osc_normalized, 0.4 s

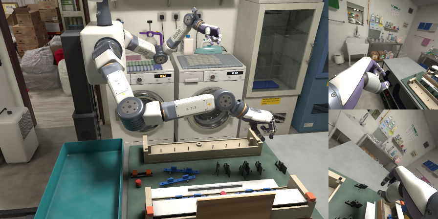R 658 -584 179, 34 -20 -92, 92 -13 37, 5, tips 15 32 125, 15 61 126, 6 44 74, -10 40 66, -21 39 59. L 623 43 374, 0 -78 -62, -98 12 -15, 8, tips 15 -30 125, 15 -63 126, 6 -43 74, -10 -41 66, -21 -39 60. Camera 215 -1324 717, 8 88 -47, 100 -10 -1

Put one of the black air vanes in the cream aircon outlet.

[0.352, -0.079, -0.277, -0.354, 0.145, 0.218, 0.89, 0.000, 0.000, 0.000, 0.000, 0.000, 0.000, 0.000, 0.000, 0.000, 0.000, 0.000, 0.000, 0.000, 0.000, 0.000, 0.000, 0.000, 0.000, 0.000, 0.000, 0.000, 0.83, 0.000, 0.000, 0.000, 0.000, 0.000, 0.000, 0.000, 0.000, 0.000, 0.000, 0.000, 0.000, 0.000, 0.000, 0.000]
